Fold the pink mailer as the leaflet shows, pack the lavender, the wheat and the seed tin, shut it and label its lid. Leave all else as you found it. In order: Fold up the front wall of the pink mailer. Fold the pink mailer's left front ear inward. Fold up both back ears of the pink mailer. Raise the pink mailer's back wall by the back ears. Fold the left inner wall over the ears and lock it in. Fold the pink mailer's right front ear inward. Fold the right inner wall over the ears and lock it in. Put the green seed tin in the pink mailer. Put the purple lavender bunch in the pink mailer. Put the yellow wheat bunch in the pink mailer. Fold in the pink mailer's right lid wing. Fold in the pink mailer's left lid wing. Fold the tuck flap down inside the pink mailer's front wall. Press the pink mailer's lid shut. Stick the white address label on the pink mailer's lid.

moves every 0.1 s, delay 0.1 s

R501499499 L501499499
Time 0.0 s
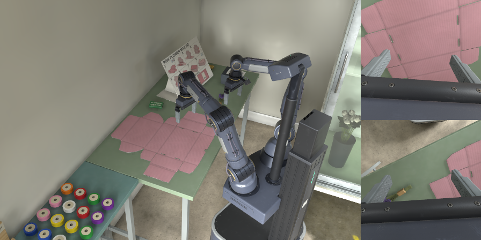C538 R575806694500600500431500428110e652753685 L509805651500600500431500428110e546754583

R501498499 L501498500
R501494499e500494500 L501494500e500495500
R500489500e500488500 L501488500e500488500
R500483500e500483500 L501483499e500482500
R501479499e500480500 L500479499e500480500
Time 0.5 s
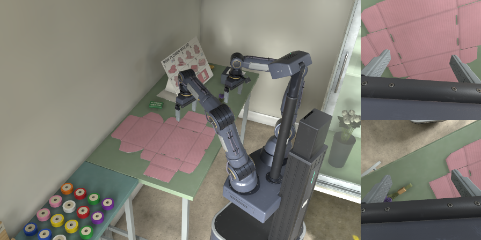C538 R574802694500600500431500428110e652750685 L509801651500600500431500428110e546751583

R501475499e500479500 L500475499e500479501
R501474500e499479500 L501473500e500479501
R501477500e499480500 L501477500e499480501
R501479499e500479500 L501479499e499480500
R501479499e500480501 L501480499e500479500
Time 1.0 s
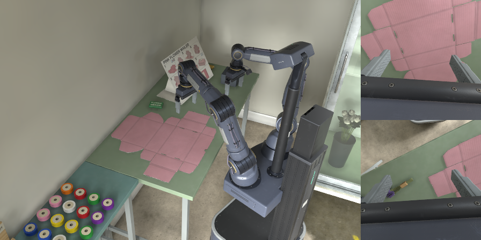C538 R575788694500600500431500428110e652737685 L509787651500600500431500428110e546738583

R501479500e500480501 L501479499e500479500
R501480500e499480500 L501480500e500480500
R500480499e499480500 L501479499e500480500
R500479499e499480500 L501478499e500480501
R501480499e500480500 L501480500e500480500
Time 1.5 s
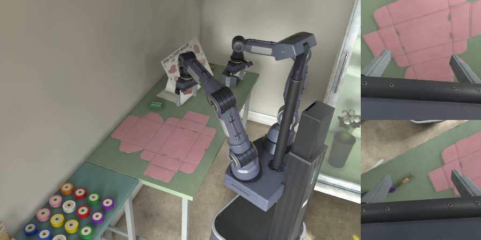C538 R574777694500600500431500428110e652726685 L509776651500600500431500428110e546727583

R501480499e500480500 L501480500e500480500
R501480500e500480500 L501480499e500480500
R501480499e500480500 L501480499e500480500
R501479499e500480500 L500480499e500480500
R501479499e500480500 L500480499e500480500
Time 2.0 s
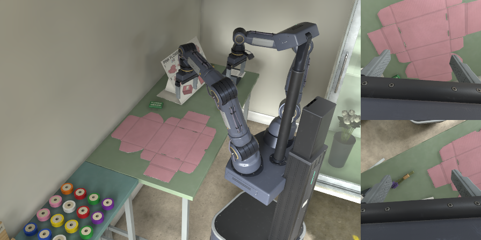C538 R575767694500600500431500428110e652717685 L509766651500600500431500428110e546718583

R501480500e500480500 L501480500e500480500
R501480500e500479500 L501479500e500479500
R501482499e500479500 L501481499e500479500
R501486499e500481500 L501486499e500481499
R501492499e500488500 L501492499e500488500
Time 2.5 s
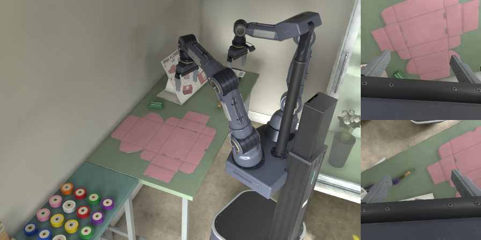C538 R575757694500600500431500428110e652705685 L509756651500600500431500428110e546707583

hold
hold
R501498500
hold
hold
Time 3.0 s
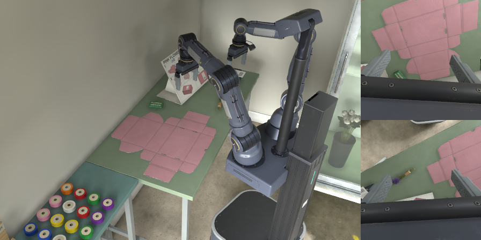C538 R575756694500600500431500428110e652702685 L509755651500600500431500428110e546704583

B500500502
B501500512
B502499528
B503499544
B504499556
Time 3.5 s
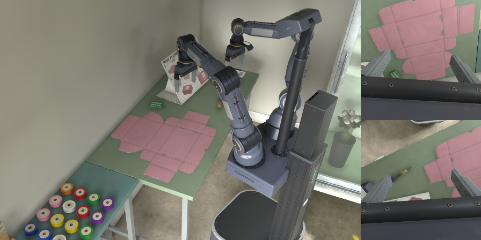C538 R568756691500600500437500423110e646702687 L506755643500600500437500423110e549704578

B505499563
B506499566
L501499500 B505499563
B504499554
B503499543
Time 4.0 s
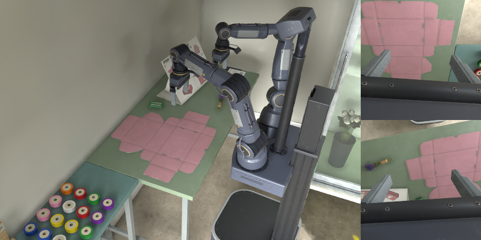C538 R551756680500600500455500411110e630702693 L500755620500600500455500411110e555704566

B502500526
B501500511
hold
hold
hold
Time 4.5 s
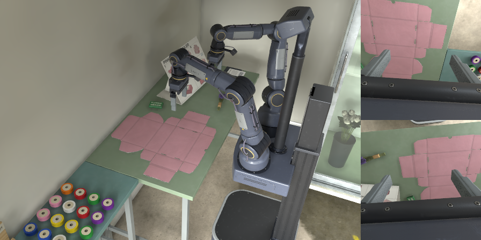C538 R546755676500600500461500408110e622702694 L500755612500600500461500408110e559704561

hold
R488519498500493500500 L509519508500511500496
R474538497500486500500 L517538516500522501493
R469544497500483500500 L519544518500525501500
R469544497500483501496 L520544518500526501500
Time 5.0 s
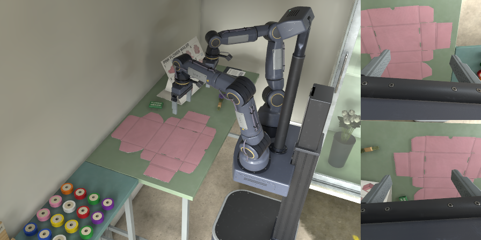C538 R538766675501600500474500404110e616703694 L504765617500600500442499418104e559703561

R470544497500483501500 L520544518500526501496
R470545496500483500495 L520545518500526501492
R469544497500483501500 L520544518500526501500
R469545497500482501500 L520544519500526501496
R470544497500483501500 L520544519500526500500
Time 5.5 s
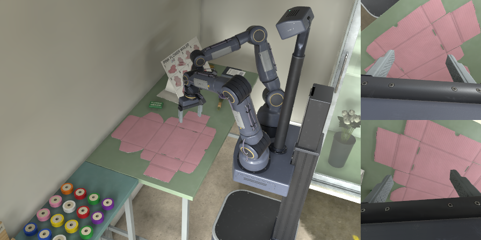C538 R520794673501600500509500400105e591710694 L515793628498600500408498460091e555704566

R469544496500483501500 L520544519500526500496
R469543496500483501500 L519544518500525501500
R470543497500484501496 L519543518500525501497
R469544497500483501500 L520544518500526501500
R469544497500483501495 L520544518501526501496
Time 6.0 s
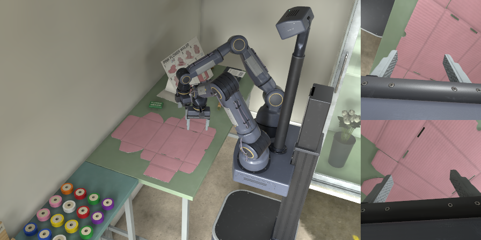C538 R504816671500600500537500407105e573721694 L525815637497600500400497504084e546708576

R470543497500483501500 L520544518501525501500
R472540496500484501500 L518541517500524501500
R483524498501491501500 L511524510500515500500
R494507500501497501500 L505507503
R500499499
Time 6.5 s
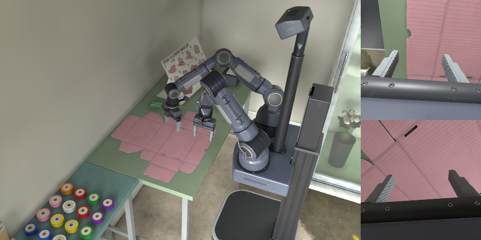C538 R491835670500600500559500419100e557739692 L532835645497600502409496541080e537716593

hold
R501499500
hold
R501498500
R501498500 L500498499
R501498500
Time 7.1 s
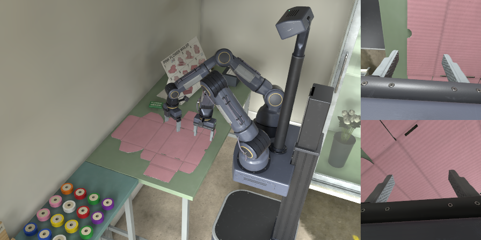C538 R491835670500600500559500419100e557739691 L533834645497600502409496540080e537716593

hold
hold
R501523499 L501513500
R501543499 L501526500
R501536501 L500531500
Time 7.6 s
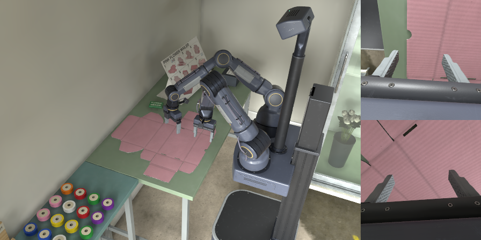C538 R491841670500600500559500420100e555740691 L532838645497600502409496540080e536717595

R501518500 L501528500
R502509499500500500500 L502517499
R504508498
R504508498
R505511498
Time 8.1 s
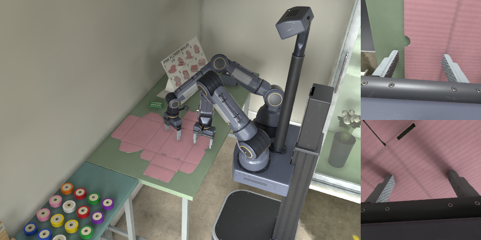C538 R491850670500600500559500419099e552746691 L533848645497600502409496540080e533722603

L500500500
hold
hold
hold
L500501500
L499503500
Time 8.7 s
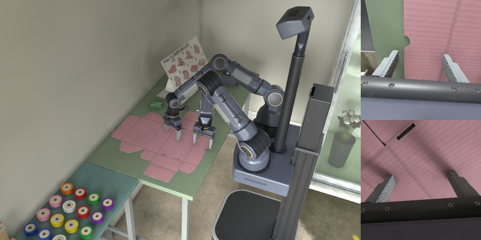C538 R491850670499600500559500419099e552746691 L532848645497600502409496540080e533723603

L499505501
L498505501
L494502503
L491500504
L494497502
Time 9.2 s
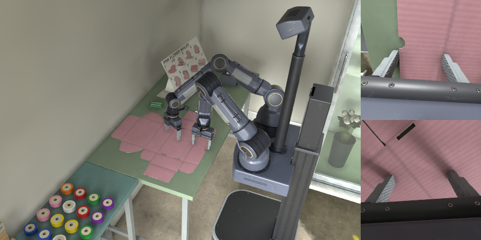C538 R491850670499600500559500419099e552746691 L530850646497600502409496540081e532724605

L495494502
L495490502
L494485503
L492480504501500503500
L489476505503500506500
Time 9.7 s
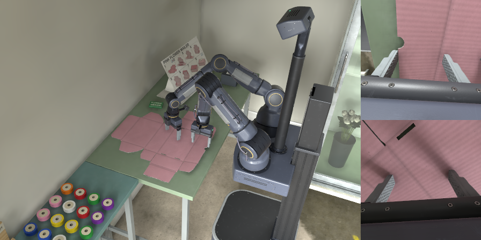C538 R491850670499600500559500419099e552747691 L529845646497600501409497540081e532722600

L486474506505500510500
L486475504506500513500
L494485493506500512500
L508498477503500507495
L507507472
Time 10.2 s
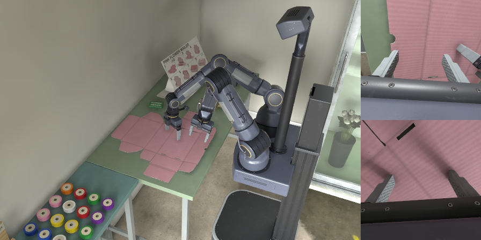C538 R491850670500600500559500419099e552746691 L527836643481598509411479539080e543713596

L502513474500500501490
L501516475500500499500
L500517475
L493515471
L488513469
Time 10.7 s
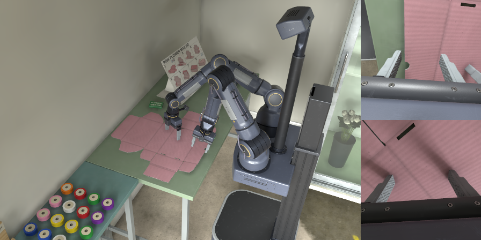C538 R491850670499600500559500419099e552746691 L526845628481598509411479539070e544713599

L492507480e496503501
L498502492e496502498
Le499501499
hold
hold
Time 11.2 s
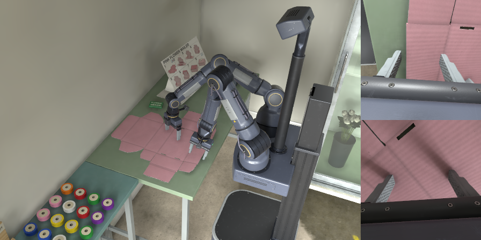C538 R491850670499600500559500419099e552746691 L524846623481598509411479540070e543713599

L507501518498500497505
L514503537496500493510
L519504544495500490500
L521504546496500490500
L515505535497500493500
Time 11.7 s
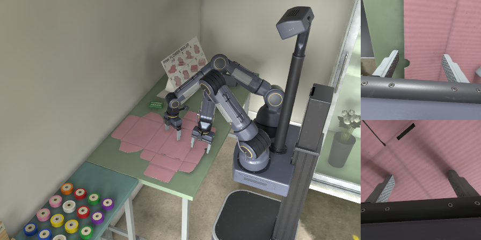C538 R491850670499600500559500419099e552746691 L530848638492600503409491540080e536719600

L504507516499500497500
L495505505
L489502504
L492499503
L495496502
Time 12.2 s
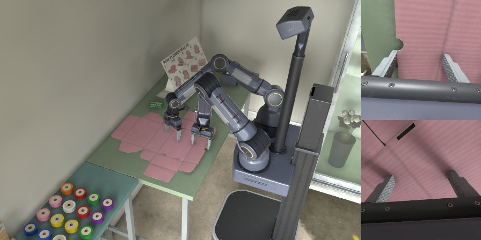C538 R491850670499600500559500419099e552746691 L530850646497600501409497540081e530725604

L495491502
L494487502
L492483503502500502500
L491479503502500504500
L489476504504500508500
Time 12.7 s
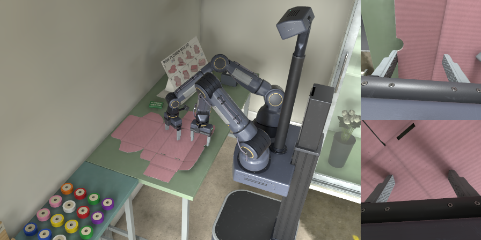C538 R491850670499600500559500419099e552747691 L528843647495600502409495540081e532722599

L488475504506500512500
L495482494505500512500
L505492480503500508495
L507503473502500504500
L504512473501500501490
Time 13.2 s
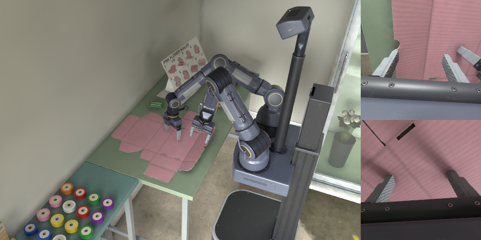C538 R491850670499600500559500419099e552746691 L527837641480598509411478539076e543712595

L501516474
L500517474499500499500
L495516472e494504502
L489514468e493504500
L490509476e496503500
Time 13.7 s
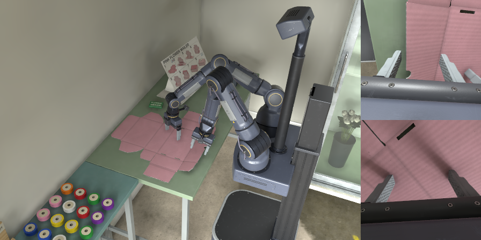C538 R491850670499600500559500419099e552746691 L525845628481598509411479539070e542713597

L496503490
hold
hold
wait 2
L501500500
hold
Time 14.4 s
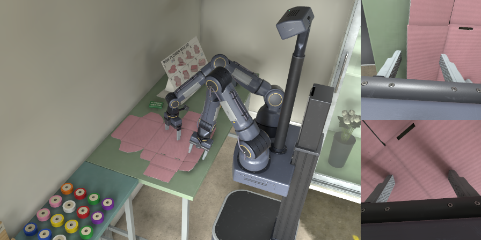C538 R491850670499600500559500419099e552746691 L523846623481598509411479539070e541714597

L501500500
L501500500
hold
hold
L497503502
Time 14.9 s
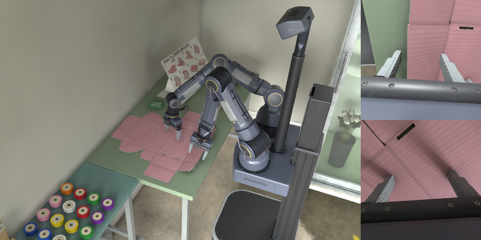C538 R491850670499600500559500419099e552746691 L523846623481598508411479539070e541714597

L493504504
L491494504502500503500
L490480504503500507500
L484467508504500509500
L474461512504500508500
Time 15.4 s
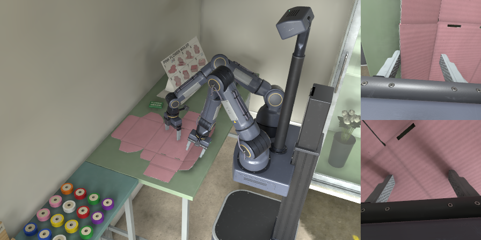C538 R491850670499600500559500419099e552746691 L519842625475596511412472539070e543712597

L463467517503500507500
L458480519502500505500
L458494518502500503500
L463506516
L471514513
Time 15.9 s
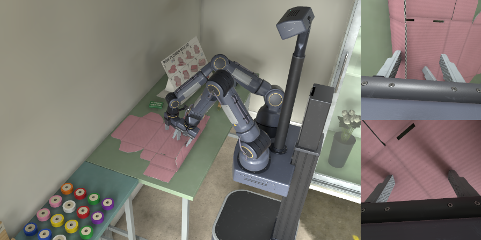C538 R491850670499600500559500419099e552747691 L500831634467593515415463537070e542711586

L477518511
L484517507
L491512504
L493510503
hold
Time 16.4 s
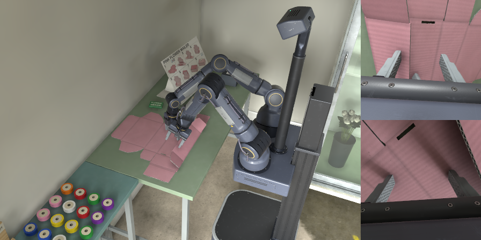C538 R491850670499600500559500419099e552747691 L492838637468593515415464538070e533718591

hold
hold
hold
hold
hold
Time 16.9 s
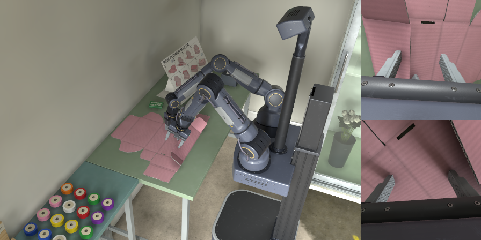C538 R491850670499600500559500419099e552747691 L491838637468593515415464538070e533719591

hold
hold
hold
hold
hold
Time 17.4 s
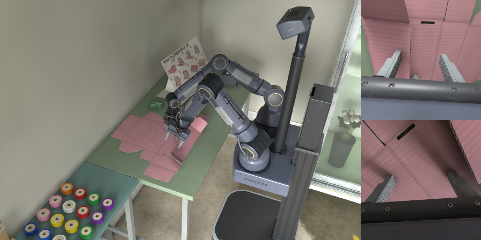C538 R491850670499600500559500419099e552747691 L491839638467593515415464538070e533719592

hold
hold
hold
hold
hold
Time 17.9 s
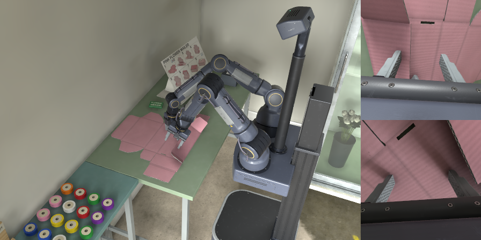C538 R491850670499600500559500419099e552747691 L491839638467593515415464538070e533719592

hold
hold
hold
hold
L513492494500500500490
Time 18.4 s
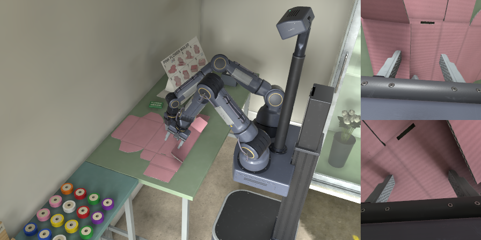C538 R491850670499600500559500419099e552747691 L491839638467593515415464538070e533719592

L528482487499500498500
L534481484497500494500
L532483482496499491500
L527484477497494489469
L521483473498488489460
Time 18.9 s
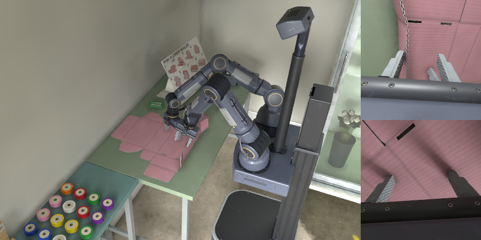C538 R491850670500600500559500419099e552746691 L506830629478597510410476535046e540712578

L517486468499484490468
L514491465499483491476
L513497463499483493500
L511500464499483494495
L509505467499482494500
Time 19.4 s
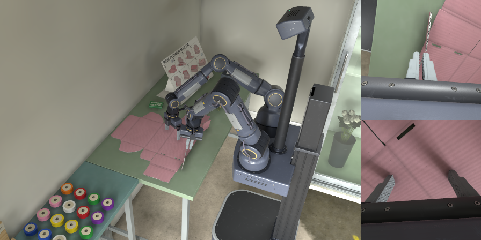C538 R491850670500600500559500419099e552746691 L513826612490599504401490509000e546709567

L507512472499481495500
L503523481499482496500
L501533489499482496500
L499537494499482497500
L496537497500482497500
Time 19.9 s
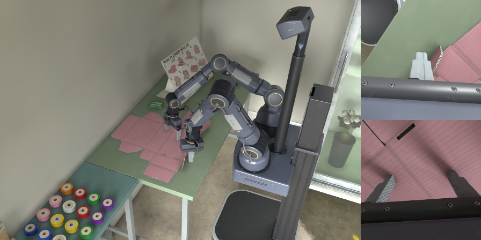C538 R491850670500600500559500419099e552746691 L515838601498600501403499474000e542711567

L481525505501482498500
L465513514503482498500
L465504523505482497500
L475500528506482497500
L490499536505482496500
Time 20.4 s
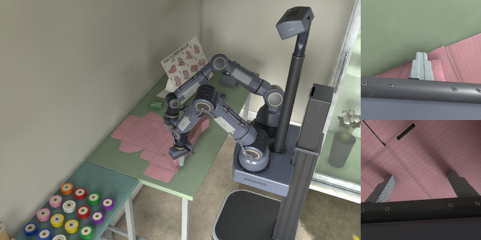C538 R491850670500600500559500419099e552746691 L501847609503600507420507440000e526722574

L505499542505483496500
L515499546503483497500
R504510498 L517498541501482498511
R502500499 L501498510499483498500
R501490501500502500493 L479498478499485498529
